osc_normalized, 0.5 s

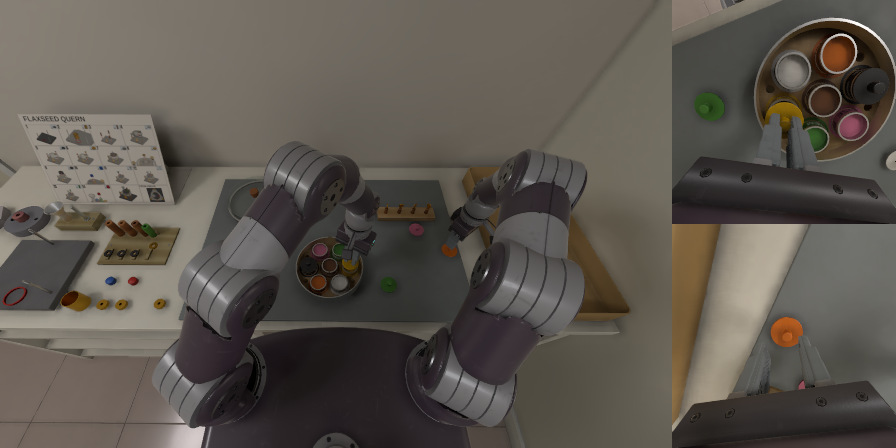R 453 -376 73, 1 0 -100, -60 80 0, 38. L 380 -47 95, -12 7 -99, 51 86 0, 13. Base. Head 0 55. Camera 15 -2 791, 57 0 -82, 0 -100 0

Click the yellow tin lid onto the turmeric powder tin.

[-0.012, 0.027, -0.140, 0.000, 0.000, 0.000, 0.20, -0.001, 0.007, -0.082, 0.000, 0.000, 0.000, 1.00, 0.000, 0.000, 0.000, 0.000, 0.000]
